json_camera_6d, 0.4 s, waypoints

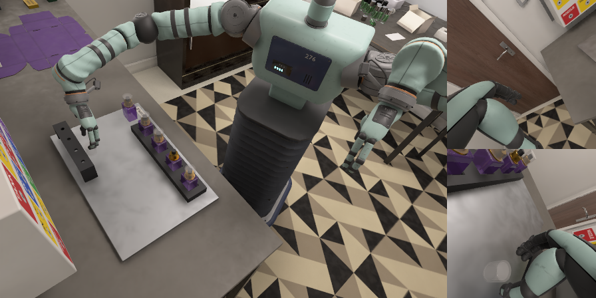R -415 -30 869, -34 71 62, 63 66 -41, 47, tips 13 10 105, 20 69 105, 6 69 106. L 276 5 601, -14 62 77, 49 -63 60, 81, tips 13 10 103, 18 -89 104, 3 -90 105. Base. Camera 784, 14 -62 -77
{"right": {"position": [-0.415, -0.030, 0.869], "rotation": [0.701, -0.255, 0.666, 0.630, 0.660, -0.409], "gripper": 0.047, "thumb": [0.013, 0.010, 0.105], "index": [0.020, 0.069, 0.105], "middle": [0.006, 0.069, 0.106]}, "left": {"position": [0.276, 0.005, 0.601], "rotation": [-0.860, -0.462, 0.218, 0.492, -0.632, 0.599], "gripper": 0.081, "thumb": [0.013, 0.010, 0.103], "index": [0.018, -0.089, 0.104], "middle": [0.003, -0.090, 0.105]}, "base": [0.000, 0.000, 0.000]}

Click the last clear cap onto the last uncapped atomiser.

{"right": {"position": [-0.421, -0.008, 0.895], "rotation": [0.701, -0.255, 0.666, 0.629, 0.660, -0.410], "gripper": 0.047, "thumb": [0.013, 0.010, 0.105], "index": [0.020, 0.069, 0.105], "middle": [0.006, 0.070, 0.106]}, "left": {"position": [0.275, 0.005, 0.601], "rotation": [-0.860, -0.460, 0.219, 0.491, -0.636, 0.595], "gripper": 0.081, "thumb": [0.013, 0.010, 0.103], "index": [0.018, -0.089, 0.104], "middle": [0.003, -0.090, 0.105]}, "base": [0.000, 0.000, 0.000]}
